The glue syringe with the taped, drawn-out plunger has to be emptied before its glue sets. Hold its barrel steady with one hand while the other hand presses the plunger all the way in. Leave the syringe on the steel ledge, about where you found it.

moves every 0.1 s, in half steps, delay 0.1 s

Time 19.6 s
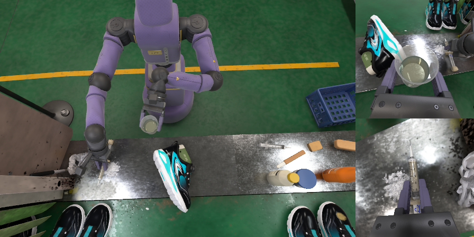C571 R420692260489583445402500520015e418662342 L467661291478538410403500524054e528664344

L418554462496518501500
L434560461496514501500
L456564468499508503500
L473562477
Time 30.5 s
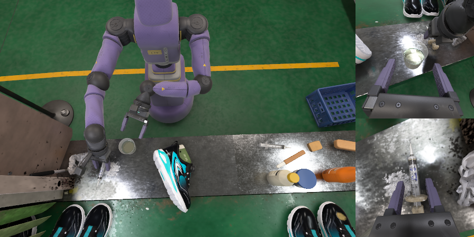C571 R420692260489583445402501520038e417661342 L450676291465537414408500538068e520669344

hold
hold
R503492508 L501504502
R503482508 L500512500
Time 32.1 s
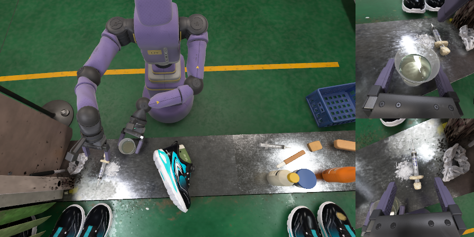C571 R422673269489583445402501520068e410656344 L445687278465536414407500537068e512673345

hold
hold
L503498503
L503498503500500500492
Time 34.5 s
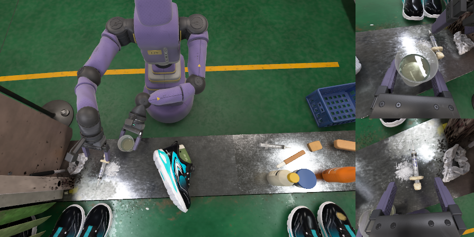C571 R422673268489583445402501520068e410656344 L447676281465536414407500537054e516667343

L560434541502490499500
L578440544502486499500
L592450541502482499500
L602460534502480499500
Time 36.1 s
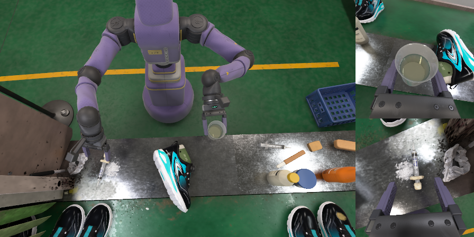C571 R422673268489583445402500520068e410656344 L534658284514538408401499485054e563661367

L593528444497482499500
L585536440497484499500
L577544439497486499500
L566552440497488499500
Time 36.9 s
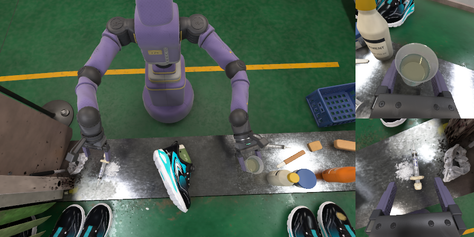C571 R422673268489582445402500520068e410656344 L565678257529536411405499468054e551666356

L508538487
L503526495
L498516501500498500514
hold
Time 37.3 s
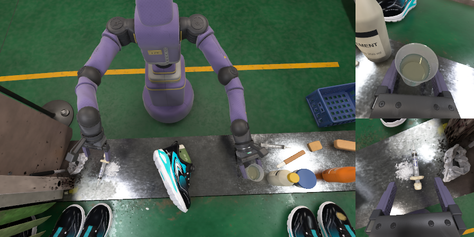C571 R422673268489582445402500520068e410656344 L567686253530536411405500468054e546667352

L496500508
hold
hold
hold
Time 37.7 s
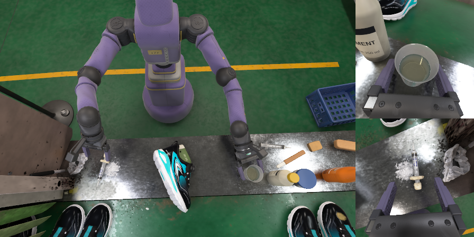C571 R422673268489583445402500520068e410656344 L567687253530536412405499467068e544667351

L493498517
L490496527
L486492540
L480486555
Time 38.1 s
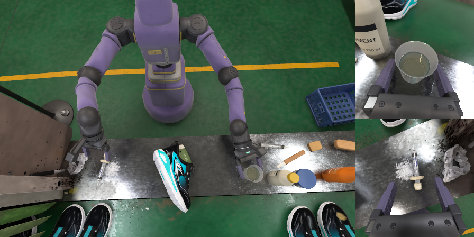C571 R422673268489583445402500520068e410656344 L566687255530536412406499467068e548669354

L477472565
L476460567502502499500
L478454556
L486456540
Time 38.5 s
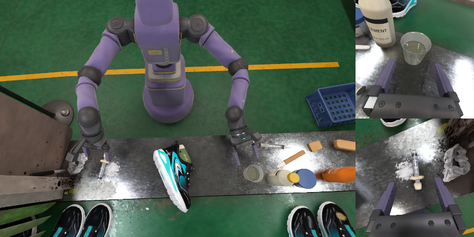C571 R422673268489583445402500520068e410656344 L562681268530536412405500468068e560670365

L491466524500500500500
L494476515
hold
hold
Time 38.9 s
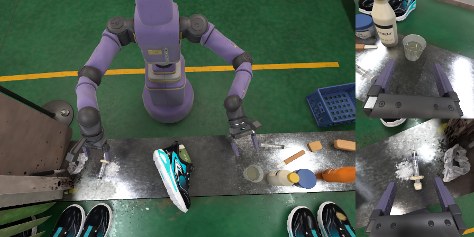C571 R422673268489583445402500520068e410656344 L560674274530536412405500468068e563667369

L499498503
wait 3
L497498503
L495496504
hold
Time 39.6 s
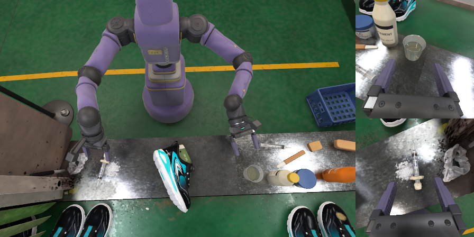C571 R422673268489583445402500520068e410656344 L559673274530536412405500468068e563667369

L497498503
hold
hold
L499498503
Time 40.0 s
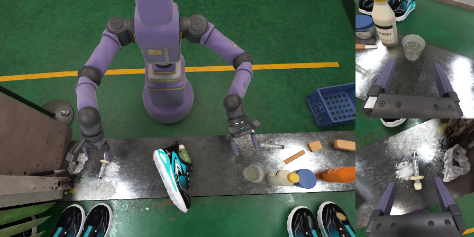C571 R422673268489583445402500520068e410656344 L559673274530536412405500468068e563667369

hold
hold
hold
hold
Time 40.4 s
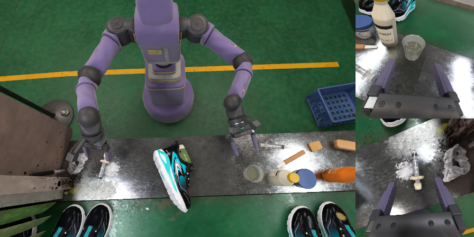C571 R422673268489583445402500520068e410656344 L559673274530536412405500468068e563667369

done
